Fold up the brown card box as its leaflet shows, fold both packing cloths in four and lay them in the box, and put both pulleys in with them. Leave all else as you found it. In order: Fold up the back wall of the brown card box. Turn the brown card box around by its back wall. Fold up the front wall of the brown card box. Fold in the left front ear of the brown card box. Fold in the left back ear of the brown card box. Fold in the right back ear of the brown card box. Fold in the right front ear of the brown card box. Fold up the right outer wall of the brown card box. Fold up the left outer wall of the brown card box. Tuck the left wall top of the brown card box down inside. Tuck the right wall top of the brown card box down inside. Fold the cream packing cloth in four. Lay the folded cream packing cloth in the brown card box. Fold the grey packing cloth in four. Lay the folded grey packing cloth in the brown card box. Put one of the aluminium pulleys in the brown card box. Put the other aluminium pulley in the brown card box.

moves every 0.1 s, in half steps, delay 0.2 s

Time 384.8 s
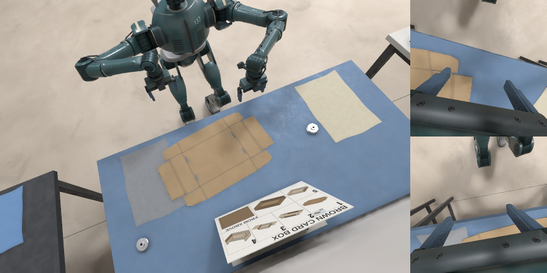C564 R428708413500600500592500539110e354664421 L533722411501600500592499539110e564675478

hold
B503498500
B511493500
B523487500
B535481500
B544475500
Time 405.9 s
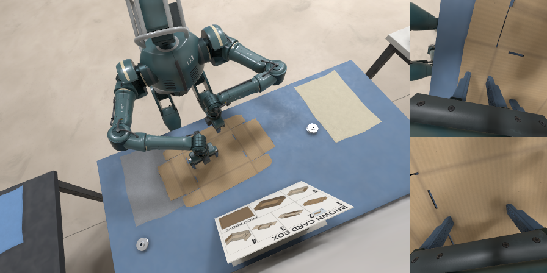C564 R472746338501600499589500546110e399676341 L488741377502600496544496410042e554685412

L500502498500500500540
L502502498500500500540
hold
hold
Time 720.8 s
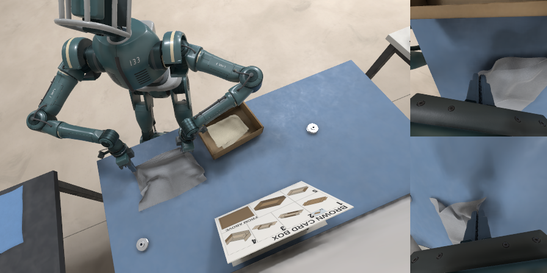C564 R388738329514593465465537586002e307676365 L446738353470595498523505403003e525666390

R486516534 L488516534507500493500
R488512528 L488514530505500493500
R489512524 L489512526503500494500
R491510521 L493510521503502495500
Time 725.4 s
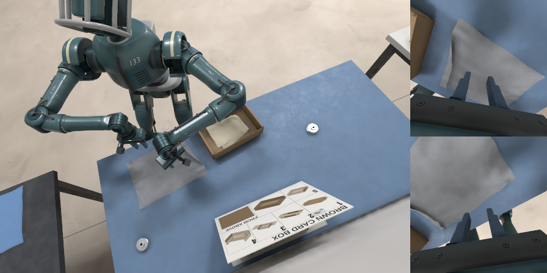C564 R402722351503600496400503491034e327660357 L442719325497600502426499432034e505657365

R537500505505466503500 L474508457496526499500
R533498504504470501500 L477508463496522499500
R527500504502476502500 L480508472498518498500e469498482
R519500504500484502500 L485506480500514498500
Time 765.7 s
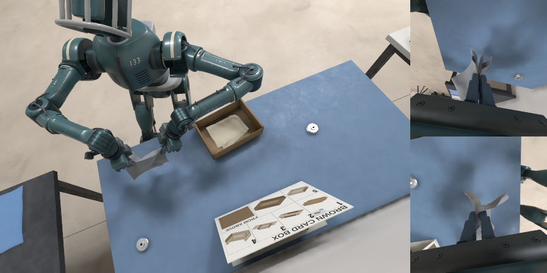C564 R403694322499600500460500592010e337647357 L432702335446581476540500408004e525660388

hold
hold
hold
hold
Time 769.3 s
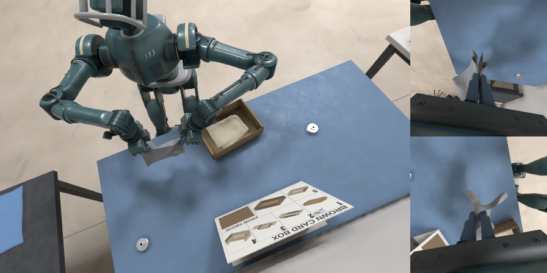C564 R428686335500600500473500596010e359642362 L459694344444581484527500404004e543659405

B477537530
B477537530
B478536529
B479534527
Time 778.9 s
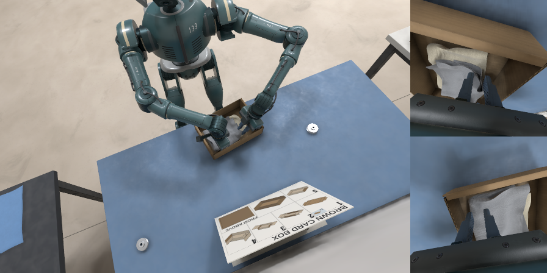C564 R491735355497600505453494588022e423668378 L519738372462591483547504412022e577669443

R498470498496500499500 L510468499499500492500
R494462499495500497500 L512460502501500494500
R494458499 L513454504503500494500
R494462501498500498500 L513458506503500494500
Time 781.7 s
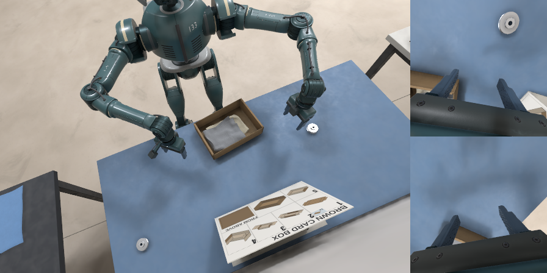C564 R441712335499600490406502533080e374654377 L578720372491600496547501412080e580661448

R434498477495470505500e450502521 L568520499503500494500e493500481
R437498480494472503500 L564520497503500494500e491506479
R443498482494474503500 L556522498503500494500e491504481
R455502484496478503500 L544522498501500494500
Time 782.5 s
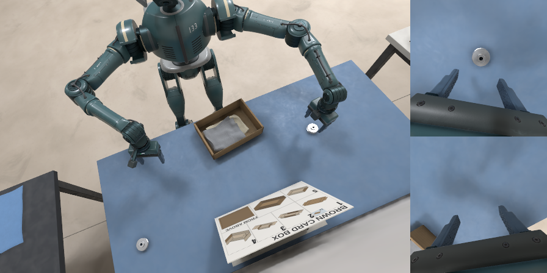C564 R419712328501599483400500498080e359656384 L601728372499600500546500411080e577662442

hold
L505506503500500500488
L509516505
L511524509
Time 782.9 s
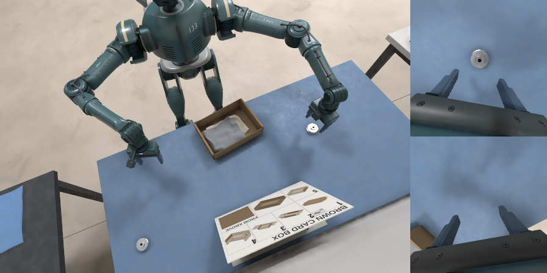C564 R418712328501598482400500497080e359655384 L601728371500600500546500411080e577663442

L511530509
L511532509
L511534507
L506536503
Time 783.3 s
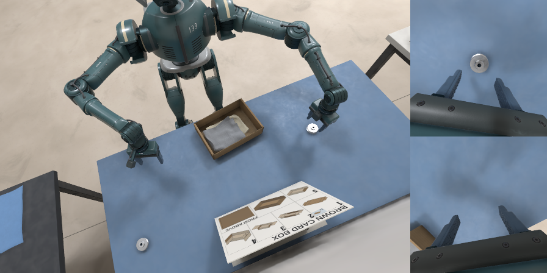C564 R418712328501598482400500497080e359655384 L603733373500600500546500411068e577665442

L504536501
L502536502
L502534502
L502530500
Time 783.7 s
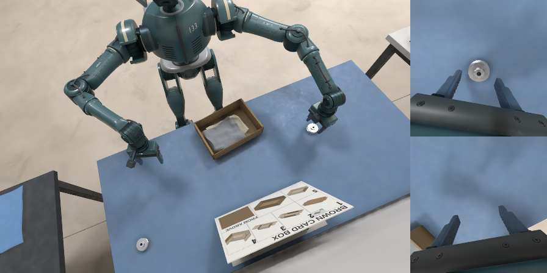C564 R418712328501598482400500497080e359655384 L605741374500600500546500411068e576669441

L500522498
L500512500
L500504500
hold
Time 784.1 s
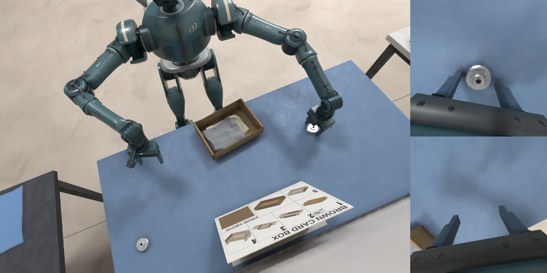C564 R418712328500598482400500497080e359655384 L605746374500600500546500411068e575671440

hold
L500500500500500500495
hold
hold
L500500500500500500495
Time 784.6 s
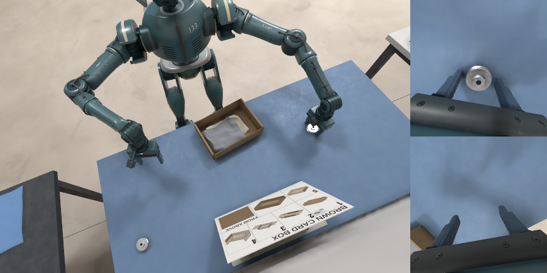C564 R418712328501598482400500497080e359655384 L605747374500600500546500411064e575671440

hold
L500500500500500500495
hold
L500500500500500500495
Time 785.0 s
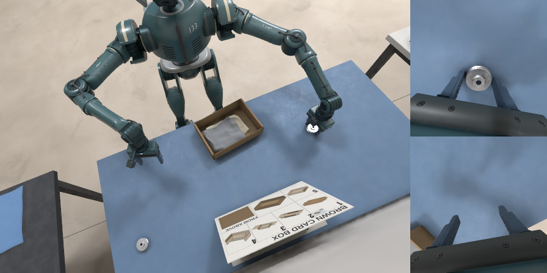C564 R418712328501598482400500497080e359655384 L605747374500600500546500411054e575671440

hold
L500500500500500500495
hold
hold
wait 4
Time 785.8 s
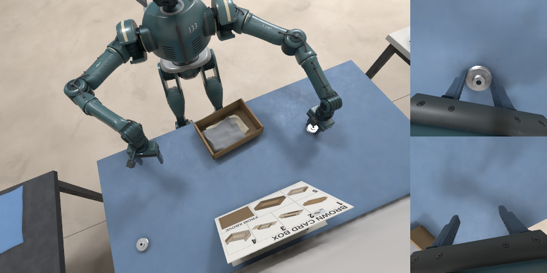C564 R418712328501598482400500497080e359655384 L605747374500600500546500411049e575671440

L500490500
L498480500
L496468501500498500500
L490460501
L482452502
L474446502e512466516
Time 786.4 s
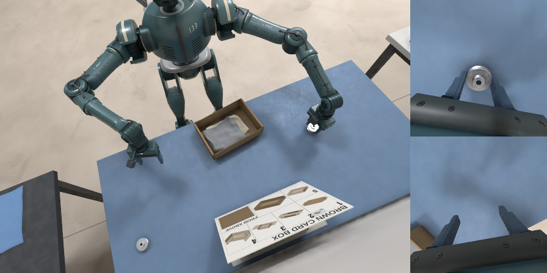C564 R418712328500598482400500497080e359655384 L604741374500600500547500412049e577669442

L462448501e511468521
L450452501
L442460502
L438464502
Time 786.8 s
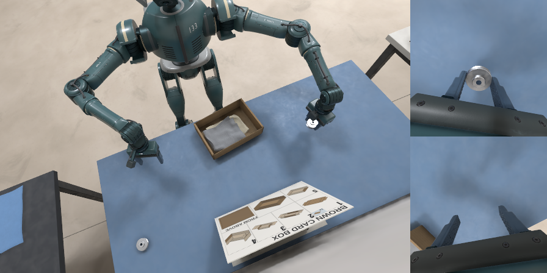C564 R418712328501598482400500498080e359655384 L598731374500600500547500412049e579663446

L436470501
L436474501
L434478501
L434482501
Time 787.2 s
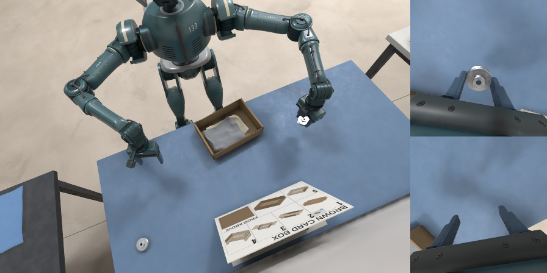C564 R418712328500598482400500497080e359655384 L585724374500600500547500412049e580660449

L429486500e497490494
L429490500e497490490
L430494502e494490487
L430500503502500500500
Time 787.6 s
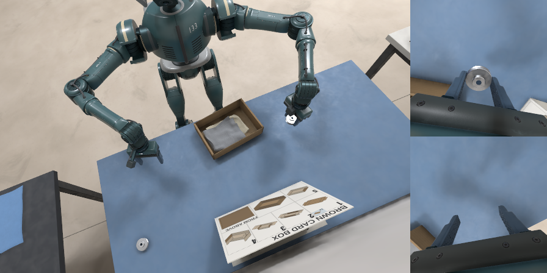C564 R418712328500598482400500497080e359655384 L570721374500600499547499412049e580659448

L430500502
L429498500
L430500502
L430500502
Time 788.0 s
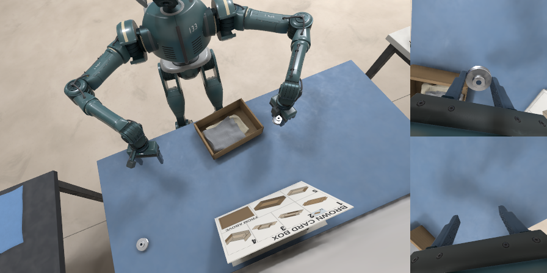C564 R418712328501598482400500497080e359656384 L556720375500600500547500412049e578658445

L430500502
L430500502
L430500502
L430500502e482490470
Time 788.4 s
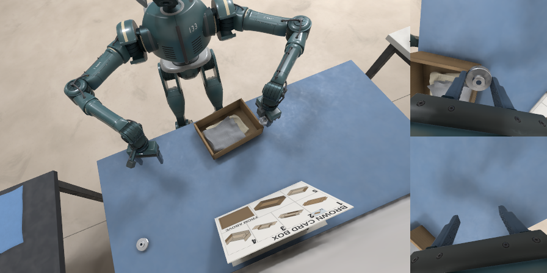C564 R418712328500598482400500497080e359656384 L541720375500600500547500412049e576658440

L430500502
L430500502
L428502502
L432504501
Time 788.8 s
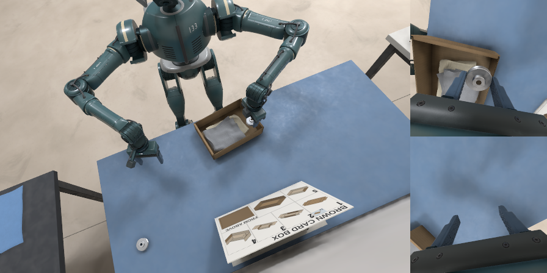C564 R418712328500598482400500497080e359655384 L526720375500600500547500412049e571657433

L437518500
L444534502
L456548500
L467552498
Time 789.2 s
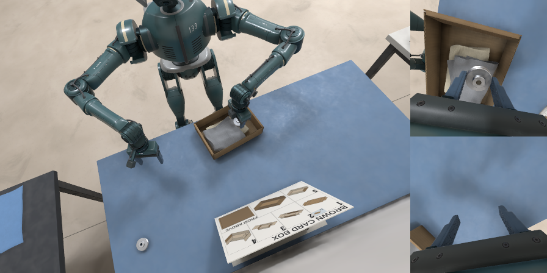C564 R418712328500598482400500497080e359655384 L512723375500600500547500412049e565659425

L482550498e486518486
L490544499
L496534499
L498524498
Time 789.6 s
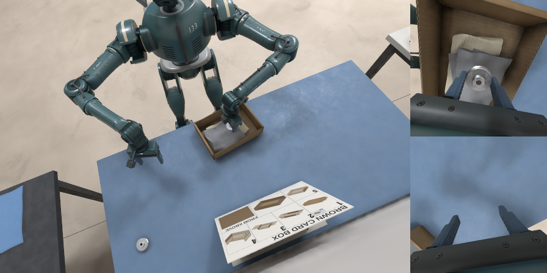C564 R418712328501598482400500497080e359655384 L506735375500600500547500412049e562663422

L500512500
hold
hold
hold
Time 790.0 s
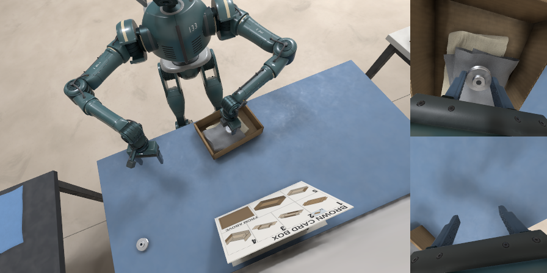C564 R418712328500598482400500497080e359655384 L505738375500600500547500412049e562665421

L500508500
L500516500
L500520500
L500516500
L500512500
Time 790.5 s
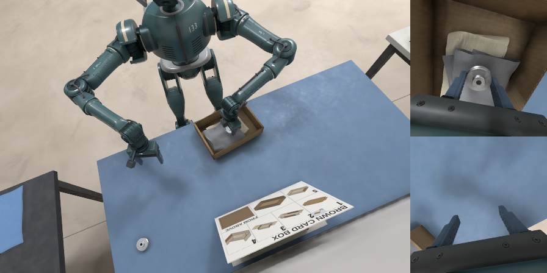C564 R418712328500598482400500497080e359655384 L506740375500600500547500412049e561666421

L500506500
L500502500
hold
L500500500
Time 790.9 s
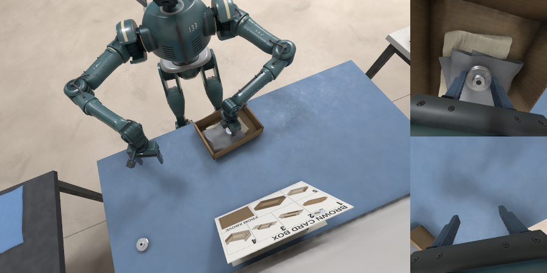C564 R418712328501598482400500497080e359655384 L506742375500600500547500412049e561667421

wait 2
L500504500
L500506500
L500506500
hold
L500500500
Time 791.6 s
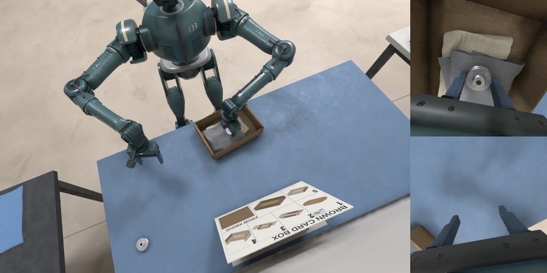C564 R418712328501598482400500497080e359655384 L506743375500600500547500412049e561668421

hold
L500500500500500500515
hold
hold
hold
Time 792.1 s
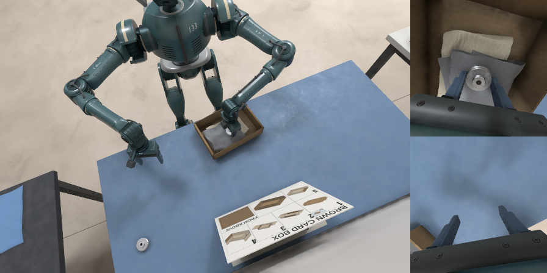C564 R418712328501598482400500497080e359655384 L506743375500600500547500412057e561668421

hold
hold
L500498500
L500486500
L500470500
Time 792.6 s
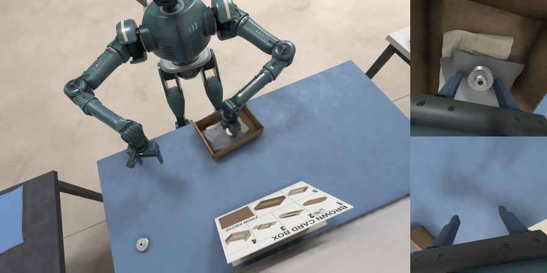C564 R418712328501598482400500497080e359655384 L506743375500600500547500412064e561668421

L502452500
L502438502
Re500500500 L505428503e509460509
L509422507e514456514
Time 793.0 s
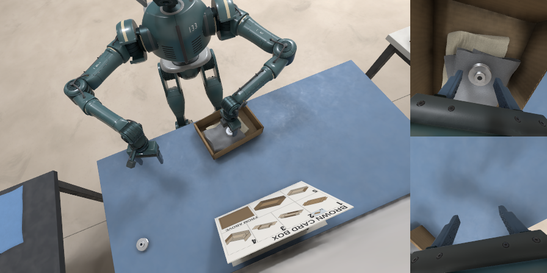C564 R418712328501598482400500497080e359655384 L506736375500600500547500412064e562664422

L520422513500502500500e517460520
L529430522502506500500
L543440531502508500500
L552454537500510500500
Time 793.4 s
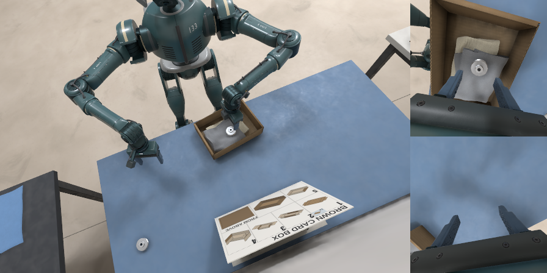C564 R418712328501598482400500497080e359655384 L509720377500600500546500411064e566655426

L558464543500510500500
L561470546500508500500
L565476548500508500500
L565480548500508500500
